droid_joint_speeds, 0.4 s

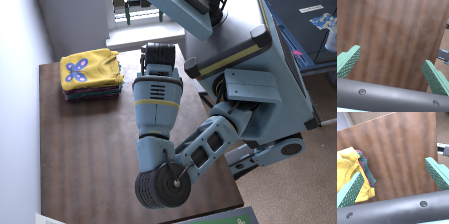R joints 151 54 -85 130 -61 99 157, 361 -214 214, 1 1 -100, -98 -20 -1, 108. L joints 130 57 -56 142 120 -95 14, 306 179 212, 6 -26 -96, -98 -21 -1, 109. Torso joints 301. Base. Camera 270 896 985, 0 -65 -76, -100 -1 0

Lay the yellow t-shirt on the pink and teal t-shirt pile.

done
